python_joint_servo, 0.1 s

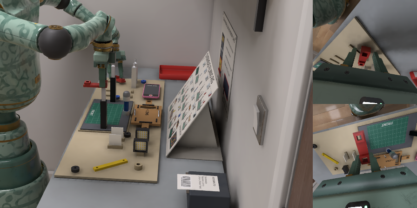R joints 91 33 -90 111 120 -108 112, 422 -110 201, 1 1 -100, -2 100 1, 26. L joints 36 79 -61 92 118 -55 -38, 397 434 32, 18 -38 -91, 78 61 -10, 48. Torso joints 358. Base. Camera 656 -1549 741, -3 92 -39, 100 5 4
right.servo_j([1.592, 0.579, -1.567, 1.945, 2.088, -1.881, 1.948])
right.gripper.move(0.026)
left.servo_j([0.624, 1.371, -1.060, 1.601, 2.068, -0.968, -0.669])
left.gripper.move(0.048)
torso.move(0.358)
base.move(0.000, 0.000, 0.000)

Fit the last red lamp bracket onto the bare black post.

right.servo_j([1.584, 0.579, -1.568, 1.945, 2.077, -1.876, 1.945])
right.gripper.move(0.000)
left.servo_j([0.621, 1.365, -1.062, 1.600, 2.058, -0.959, -0.662])
